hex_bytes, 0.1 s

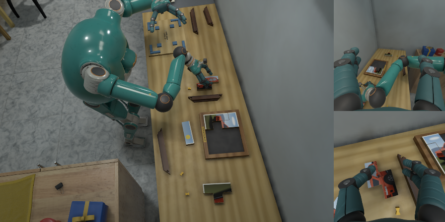R 163 1130 823, 69 69 -21, -20 -10 -97, 60, tips 0 -40 146, 12 37 147, -12 37 146. L -47 757 853, 28 15 -95, -96 6 -28, 126, tips 0 75 145, 12 -74 147, -12 -74 147. Base. Camera 1228, -6 87 48, 100 7 0

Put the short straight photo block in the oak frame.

78371078679F7F38398FD80082A7FA800800800800800800800800800800800800000800800800800800800800800800800800800
